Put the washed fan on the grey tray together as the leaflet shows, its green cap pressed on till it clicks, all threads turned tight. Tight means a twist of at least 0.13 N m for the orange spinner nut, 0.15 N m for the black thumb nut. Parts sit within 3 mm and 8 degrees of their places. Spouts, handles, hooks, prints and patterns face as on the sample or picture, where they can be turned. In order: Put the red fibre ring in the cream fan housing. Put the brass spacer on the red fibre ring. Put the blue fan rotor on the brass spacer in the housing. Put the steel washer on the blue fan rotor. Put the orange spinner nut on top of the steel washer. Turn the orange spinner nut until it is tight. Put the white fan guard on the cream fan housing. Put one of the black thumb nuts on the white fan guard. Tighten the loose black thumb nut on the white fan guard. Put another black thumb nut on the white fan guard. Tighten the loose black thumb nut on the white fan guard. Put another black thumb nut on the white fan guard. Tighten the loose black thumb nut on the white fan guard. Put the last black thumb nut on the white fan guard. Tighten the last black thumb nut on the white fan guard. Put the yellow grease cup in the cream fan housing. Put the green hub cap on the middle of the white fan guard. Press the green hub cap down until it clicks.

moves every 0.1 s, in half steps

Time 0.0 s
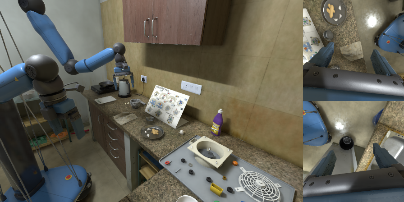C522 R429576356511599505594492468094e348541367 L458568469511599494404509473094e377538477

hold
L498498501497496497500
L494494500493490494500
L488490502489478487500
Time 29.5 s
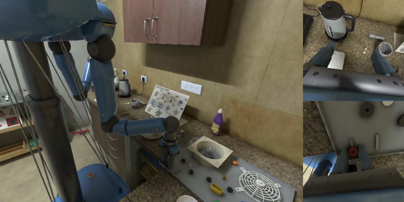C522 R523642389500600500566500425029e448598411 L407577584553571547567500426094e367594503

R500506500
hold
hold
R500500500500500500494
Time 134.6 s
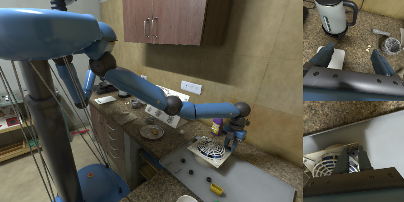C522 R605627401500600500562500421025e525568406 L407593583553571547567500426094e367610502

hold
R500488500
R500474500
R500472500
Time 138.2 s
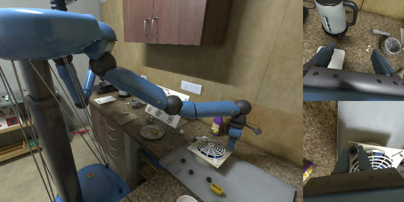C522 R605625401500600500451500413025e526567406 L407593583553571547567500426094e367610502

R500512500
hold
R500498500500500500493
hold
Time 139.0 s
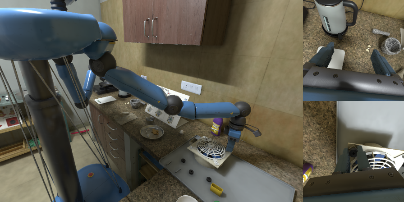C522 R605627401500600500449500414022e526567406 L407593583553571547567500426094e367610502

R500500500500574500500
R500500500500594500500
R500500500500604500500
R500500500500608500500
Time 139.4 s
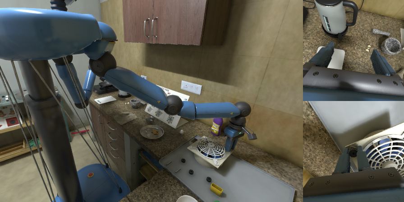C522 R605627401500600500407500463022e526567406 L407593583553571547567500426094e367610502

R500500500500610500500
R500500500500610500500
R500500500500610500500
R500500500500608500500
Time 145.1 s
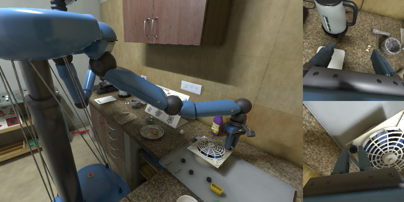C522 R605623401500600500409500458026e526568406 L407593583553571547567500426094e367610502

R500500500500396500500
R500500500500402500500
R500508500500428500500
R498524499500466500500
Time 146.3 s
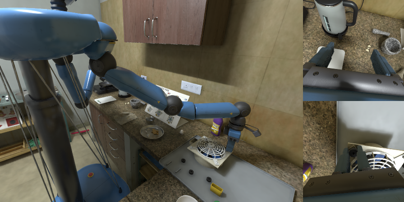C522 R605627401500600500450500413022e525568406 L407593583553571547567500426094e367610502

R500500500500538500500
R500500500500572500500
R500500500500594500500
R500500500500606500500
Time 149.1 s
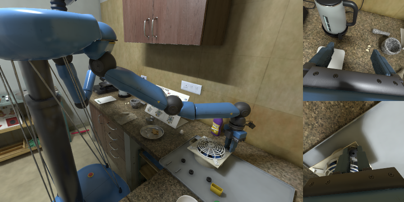C522 R605627401500600500527500404022e526567406 L407593583553571547567500426094e367610502

R500500500500554500500
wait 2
R500500500500500500500
R500500500500500500510
R500500500500500500504
hold
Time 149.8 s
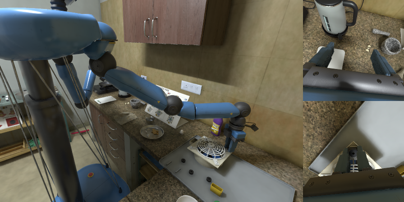C522 R605627401500600500511500401022e526567406 L407593583553571547567500426094e367610502

hold
hold
hold
R500496500
R500482500
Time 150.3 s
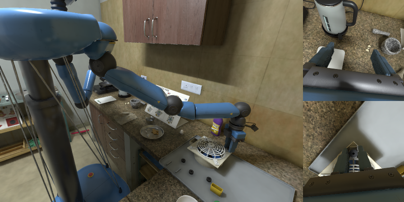C522 R605627401500600500511500401026e526567406 L407593583553571547567500426094e367610502

R500468500500494500500
R500476500500462500500
R500492500500426500500
R500500500500404500500
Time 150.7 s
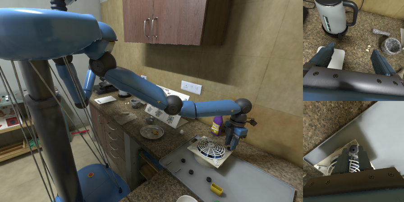C522 R605623401500600500539500408026e526567406 L407593583553571547567500426094e367610502

R500500500500396500500
R500500500500392500500
R498500499500392500500
R498500499502392501500
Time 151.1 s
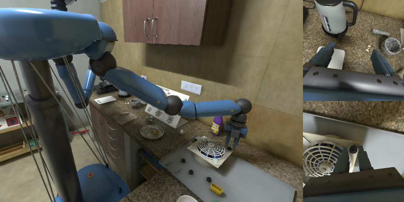C522 R605623401500600500593500464026e525568406 L407593583553571547567500426094e367610502

R500500500502390501500
R500498500500390500500
R500498500500390500500
R500500500500392500500
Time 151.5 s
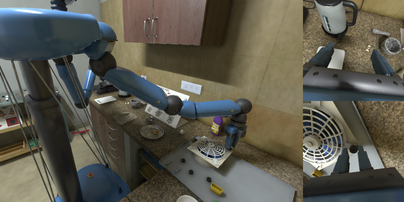C522 R605623401500600500593500536026e526567406 L407593583553571547567500426094e367610502

R500500500500392500500
R500500500500392500500
R500498500500390500500
R500498500500390500500
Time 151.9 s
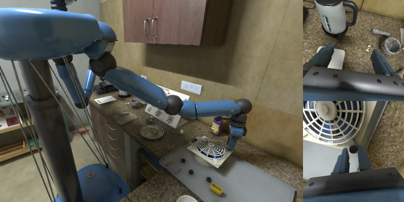C522 R605623401500600500527500596026e526567406 L407593583553571547567500426094e367610502

R497500500500392500500
R498500499500392500500
R500500500500390500500
R500498500500390500500
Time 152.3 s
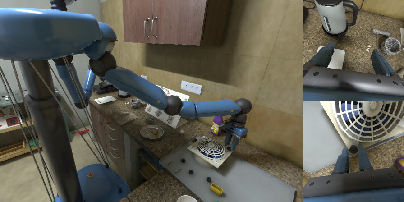C522 R605623401500600500448500585026e525568406 L407593583553571547567500426094e367610502

R500500500500392500500
R500500500500392500500
R500498500500390500500
R500498500500390500500
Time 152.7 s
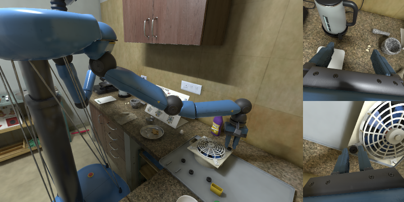C522 R605623401500600500402500519026e526568406 L407593583553571547567500426094e367610502

R500500500500392500500
R498500499500392500500
R498500499500392500500
R500500500500398500500
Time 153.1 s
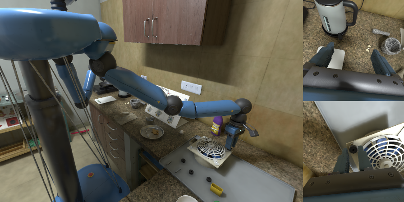C522 R605623401500600500419500441026e526568406 L407593583553571547567500426094e367610502

R500502500500412500500
R500516500500448500500
R500528500500482500500
R500520500
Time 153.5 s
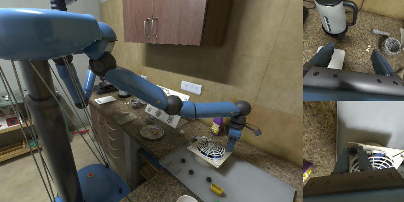C522 R605626401500600500451500413026e526567406 L407593583553571547567500426094e367610502

R500506500
hold
R500500500500500500495
hold
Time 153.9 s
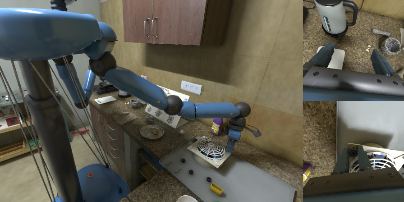C522 R605627401500600500451500413026e526567406 L407593583553571547567500426094e367610502

R500498500500500500495
R500498500500500500495
hold
hold
hold
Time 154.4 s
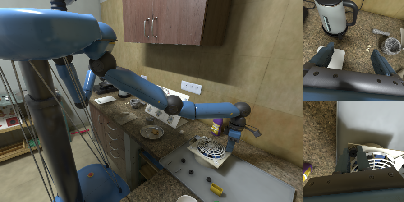C522 R605627401500600500451500413021e526567406 L407593583553571547567500426094e367610502

R500498500500500500504
R500498500500506500500
R500498500500538500500
R500498500500574500500
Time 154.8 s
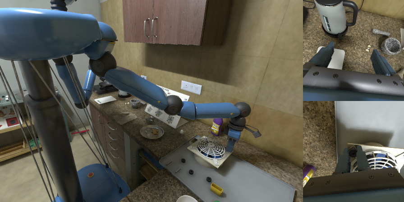C522 R605627401500600500441500419021e526567406 L407593583553571547567500426094e367610502

R500498500500596500500
R500498500500606500500
R500498500500608500500
R500498500500608500500
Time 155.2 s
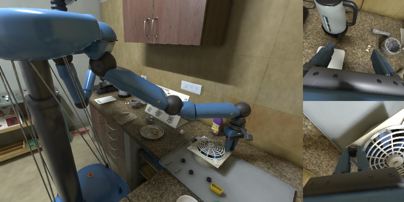C522 R605627401500600500401500483021e526567406 L407593583553571547567500426094e367610502

R500498500500610500500
R500498500500610500500
R500498500500610500500
R500498500500608500500
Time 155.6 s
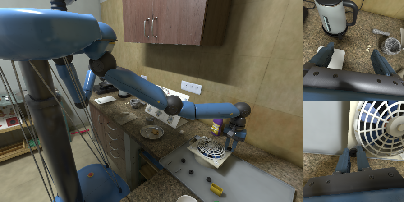C522 R605628401500600501421500562021e526567406 L407593583553571547567500426094e367610502

R500498500499608502500
R498498499499608502500
R500498500500610500500
R500498500500610500500
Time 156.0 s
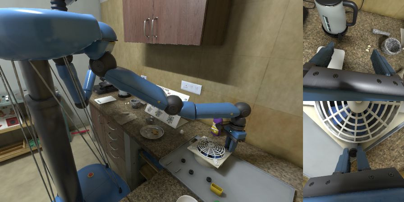C522 R605628401499600500492500600020e526567406 L407593583553571547567500426094e367610502

R500498500498610499500
R500498500498610499500
R500498500500608500500
R499498502500608500500
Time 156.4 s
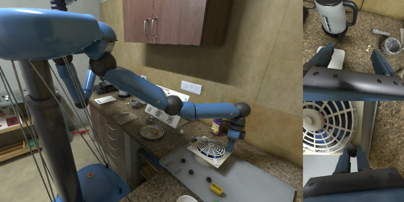C522 R605628401500600500568500573020e526567406 L407593583553571547567500426094e367610502

R500498500500610500500
R500498500500610500500
R500498500500608500500
R500498500500608500500
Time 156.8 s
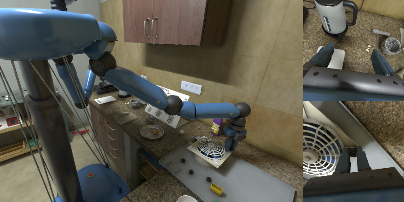C522 R605628401500600500600500500020e526567406 L407593583553571547567500426094e367610502

R500498500500610500500
R500500500500610500500
R500498500500610500500
R500498500500608500500
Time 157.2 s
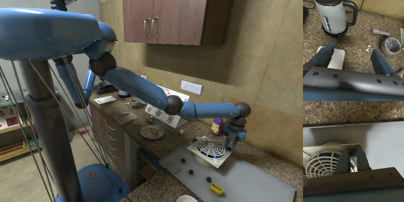C522 R605628401500600500575500434020e526567406 L407593583553571547567500426094e367610502

R500498500500602500500
R500500500500588500500
R500498500500552500500
R500498500500518500500
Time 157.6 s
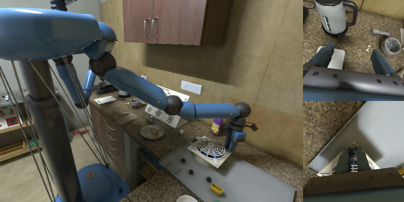C522 R605628401500600500513500401020e526567406 L407593583553571547567500426094e367610502

hold
hold
hold
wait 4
R500496500498500499510
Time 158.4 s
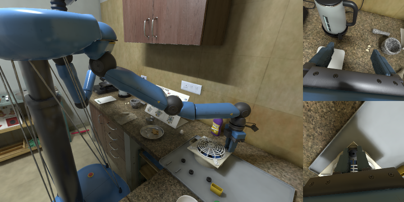C522 R605628401500600501511501401020e526567406 L407593583553571547567500426094e367610502

R500496500498500499505
hold
hold
hold
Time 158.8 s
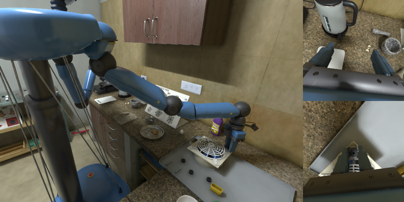C522 R605627401500600500511500401025e525568406 L407593583553571547567500426094e367610502

hold
R500492500
R500474500
R498470499500480500500
R498484499500446500500
